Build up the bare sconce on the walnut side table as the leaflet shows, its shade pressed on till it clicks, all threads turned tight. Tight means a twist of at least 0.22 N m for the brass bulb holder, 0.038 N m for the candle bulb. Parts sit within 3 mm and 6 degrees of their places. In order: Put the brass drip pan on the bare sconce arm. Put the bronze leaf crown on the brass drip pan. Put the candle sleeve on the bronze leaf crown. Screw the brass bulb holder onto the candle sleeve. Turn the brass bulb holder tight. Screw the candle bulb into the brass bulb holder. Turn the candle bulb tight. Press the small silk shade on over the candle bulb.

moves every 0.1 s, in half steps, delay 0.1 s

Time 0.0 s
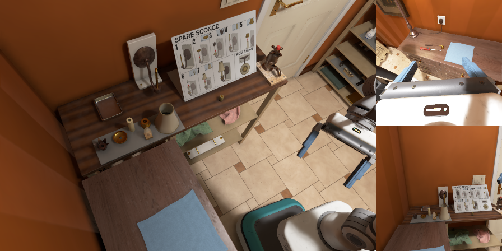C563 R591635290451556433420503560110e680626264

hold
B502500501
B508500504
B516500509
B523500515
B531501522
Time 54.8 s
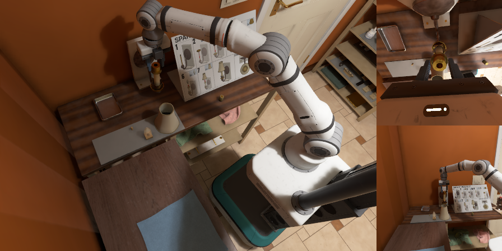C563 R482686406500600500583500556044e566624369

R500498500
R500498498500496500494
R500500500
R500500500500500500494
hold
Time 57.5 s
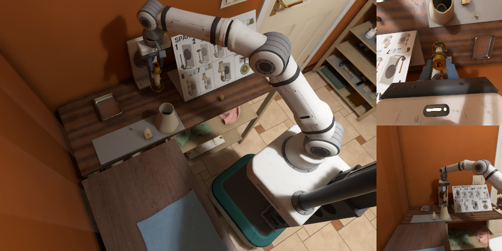C563 R482686406500600500407499464031e567623369

R500502498503626497500
R500502498503626497500
R500502498502626498500
R498502498502624500500
R498502498502624500500
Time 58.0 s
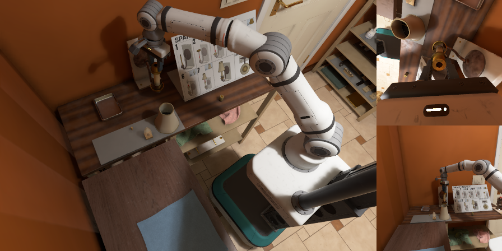C563 R482686406500600500428500569031e567623369

R498502500502626500500
R498502500502618500500
R498502500502576500500
hold
hold
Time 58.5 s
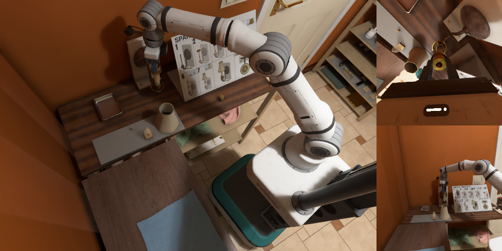C563 R482686406500600500518500598031e567623369

R498502500500500500500
hold
R498502500500500500512
hold
hold
hold
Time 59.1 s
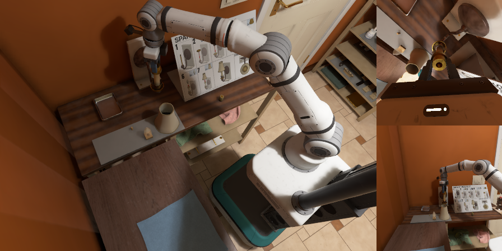C563 R482687406500600500520500598038e567623369

hold
hold
R500498500500490500500
R500498500500450500500
R502498500498404500500
R502498500498380500500
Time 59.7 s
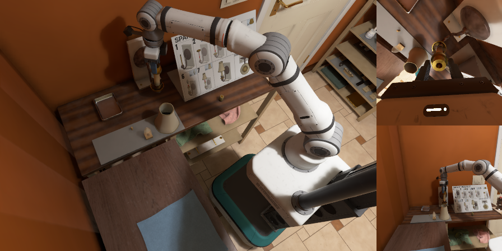C563 R482687406500600500506500600043e567623369

R500498500498376500500
R500500500498376500500
R500500500498374500500
R502500500498374500500
R502498500498374500500
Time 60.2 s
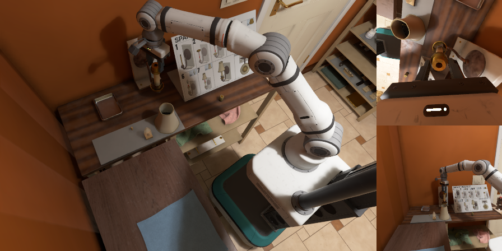C563 R482687406500600500414500551043e566623369

R500500500496376501500
R500500500496376501500
R500500500498376500500
R500498498498374500500
R500498498498374500500
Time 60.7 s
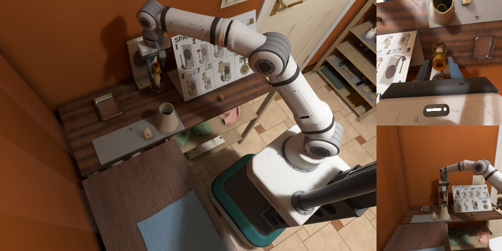C563 R482687406500600500417500445043e567623369

R500500500498374500500
R502500500498376500500
R500500500498376500500
R500500500498374502500
R500500500498374502500
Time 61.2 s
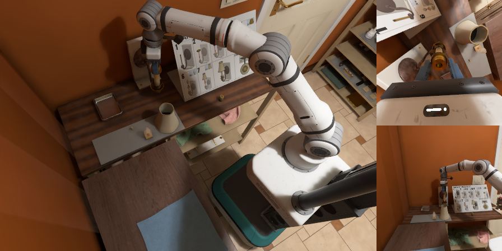C563 R482686406500600500514500401043e566623369

R502498500498376500500
R500498500498376500500
R500500500498374500500
R500500500498374500500
R500500500498376500500
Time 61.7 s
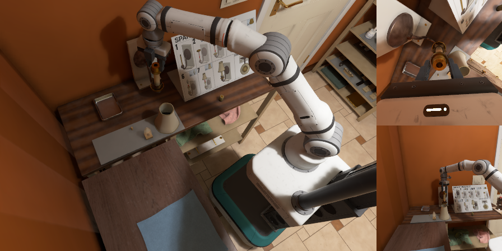C563 R482686406500600500595500470043e567623369

R500500500498376502500
R500500500498374502500
R502498500498382502494
R500500500500424500500
hold
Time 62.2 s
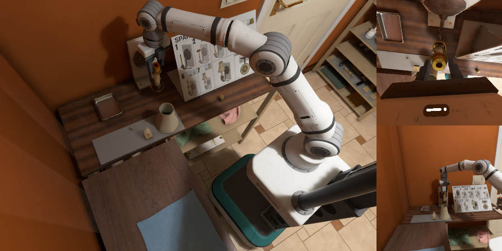C563 R482686406500600500570500571043e567623369

R500500500500496500500
R500498500500500500494
hold
R500498500500500500494
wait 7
R500496500500550500500
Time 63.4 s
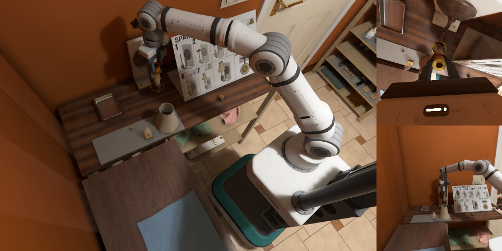C563 R482687406500600500560500580034e567623369

R500498500502600500500
R500498500502624500500
R500498500502624500500
R500498500502624500500
R500498500503626497500
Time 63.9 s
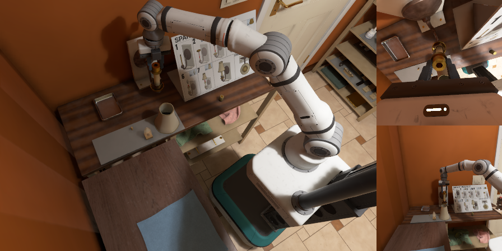C563 R482687406499600500599501514034e567623369

R500498500502626498500
R500498500502626498500
R500498500502626498500
R500498500502624498500
R500498500502624500500
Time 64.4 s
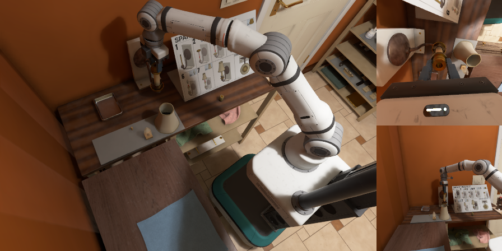C563 R482687406500600500555500417034e567623369

R500498500502626500500
R500498500502626500500
R500498500502626500500
R500498500504626499500
R500498500503624497500
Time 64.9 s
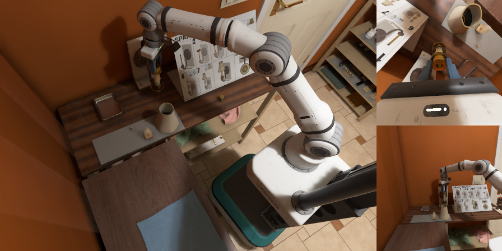C563 R482687406500600499449499414034e567623369

R500500500502624498500
R500500500502626500500
R500500502504626499500
R500500502503624497500
R500500502502624498500
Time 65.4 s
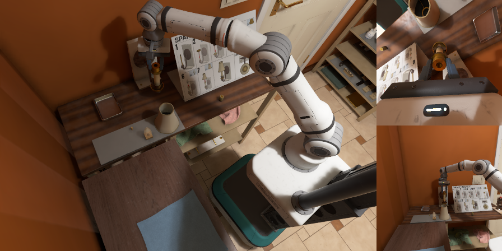C563 R482687406500600500400500509034e567623369

R500500502502626498500
R500500500502626500500
R500500500502626500500
R500500500502626500500
R500500500502618498500
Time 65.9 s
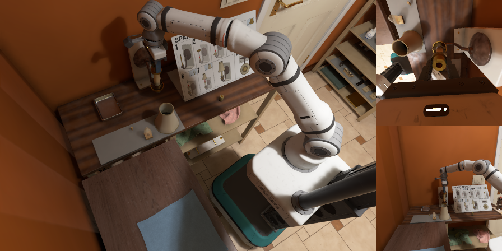C563 R482687406499600500465500594034e567623369

R500500500502576498500
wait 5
R500502500
hold
hold
R500502500500500500510
hold
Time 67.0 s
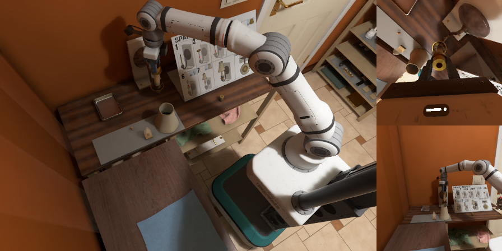C563 R482687406500600500520500598034e566624369

hold
hold
hold
hold
R500498500500474500500
R500498500500428502500
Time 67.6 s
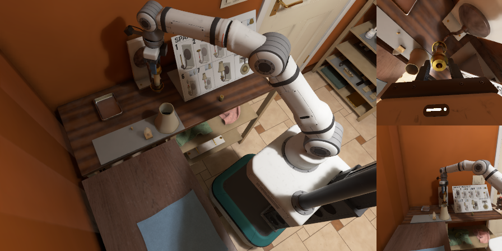C563 R482687406500600500520500598044e566624369

R500498500498392502500
R502498500498378500500
R502500500498376500500
R500500498498376500500
R500498500498378500500
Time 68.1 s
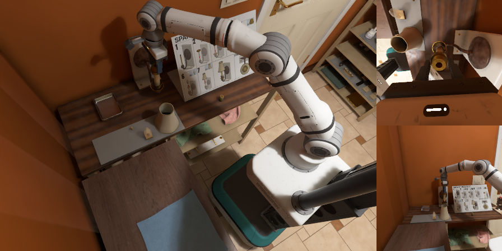C563 R482687406500600500437500577044e567623369

R500498500498378500500
R500500500498376500500
R500500500498376500500
R500500500498378500500
R500500500498378500500
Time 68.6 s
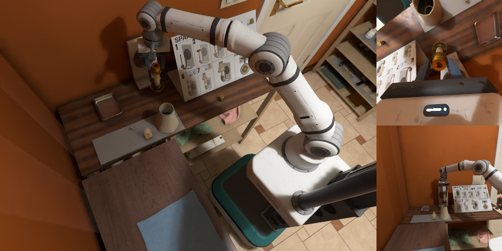C563 R482687406500600500402500478044e566624369

R502500500498376500500
R502498500498376500500
R500498500498378500500
R500500500498378500500
R500500500498402500493
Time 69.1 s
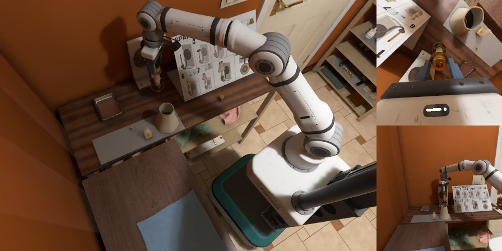C563 R482687406500600500475500403044e566623369

R500500500500450500500
R500498500500486500500
R500500498500500500493
hold
R500500500500500500493
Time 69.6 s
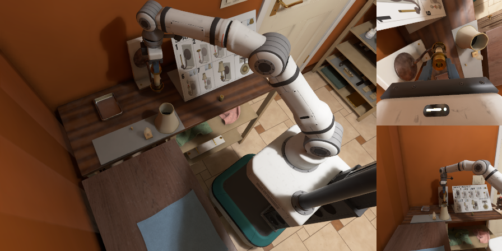C563 R482687406500600500519500402032e566624369

hold
R500500500500500500493
hold
hold
R500500500500548500500
R500500500502596500500
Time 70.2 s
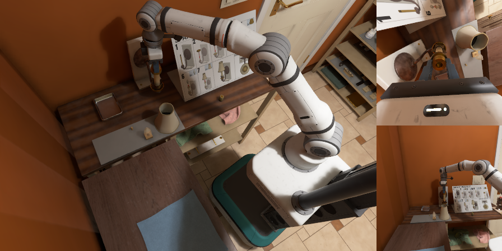C563 R482687406500600500517500401031e566624369

R500500500502620500500
R500500500502620500500
R500500500502620500500
R500500500504620499500
R500500500503620497500
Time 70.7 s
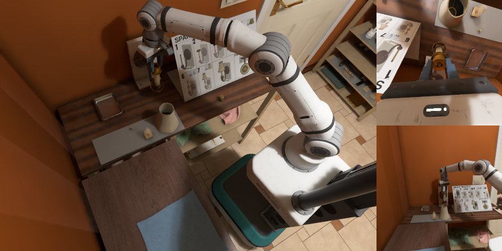C563 R482687406500600499422499437031e567624369

R500500500503620497500
R500500500502620498500
R500500498502620498500
R500502498503622497500
R500502498503616497500
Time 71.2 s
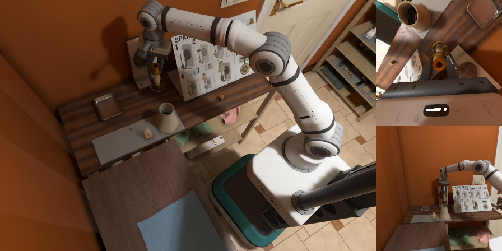C563 R482687406500600499407500537033e567623369

R500502500502576498500
R500502500500532498493
R500500500500506498493
hold
R500500500500500500500
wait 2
R500500500500500500513
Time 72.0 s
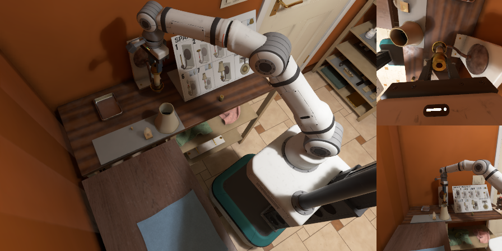C563 R482687406500600500432500574033e567623369

hold
hold
hold
hold
hold
R500476492500492500500
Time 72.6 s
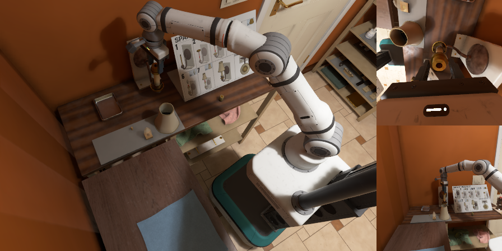C563 R482687406500600500432500574046e567623369

R499456480498476500497
R497464451498442500500
R493492426498412500500
R491522416500396500500
R490540420500392500500
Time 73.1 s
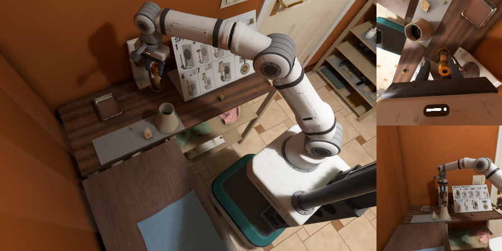C563 R481682394500600500406500535043e568620364

R489552425498392500500
R487556425498392500500
R489556425498392500497
R489554427498392500500
R489554427498392500500
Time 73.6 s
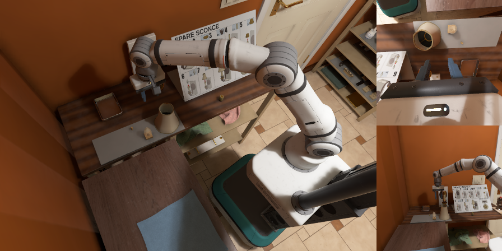C563 R478696374500600500419500442040e567618355

R488556427498392500500
R488556429498392500500
R489556435498400500500
R494556454500432500500
R498552474500466500500
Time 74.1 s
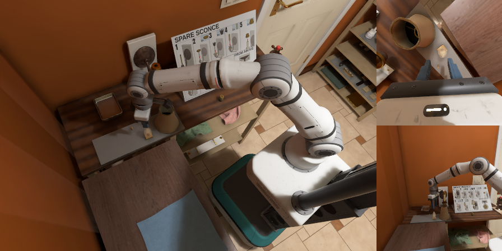C563 R476710357500600500498500400040e563621348

R498534492
R500512498
hold
hold
R501522504
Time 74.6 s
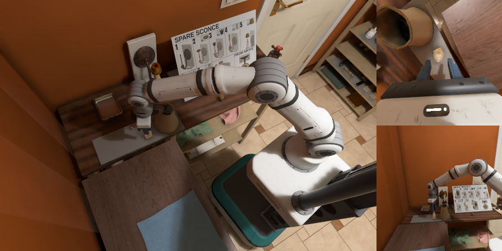C563 R475716355500600500506500400040e561623346

R502546508
R501560506
R500554502
R500544500
R500532500
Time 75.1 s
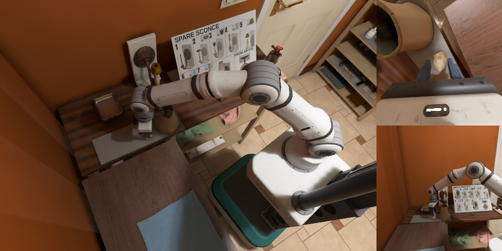C563 R476728356500600500506500400040e558627347

R500516500
hold
hold
R500498500500500500497
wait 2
R500500500
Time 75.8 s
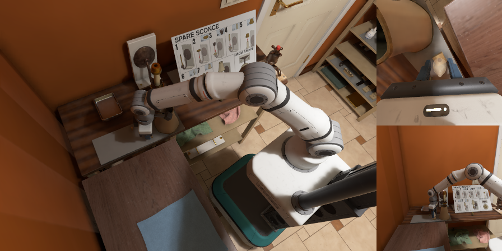C563 R475731356500600500506500400040e556629347

R500500500500500500497
hold
R500500500500500500497
hold
R500500500500500500497
